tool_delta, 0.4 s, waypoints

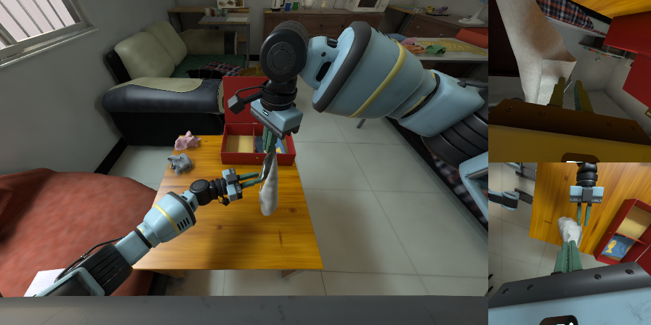R 63 293 301, -1 100 0, -53 0 85, 2. L 48 508 352, 95 0 30, -30 0 95, 19. Base. Head 0 50. Camera 1226, 0 77 64, 100 0 0

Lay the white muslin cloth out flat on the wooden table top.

R500500500500500500498 L500503509500500500500 B500500500
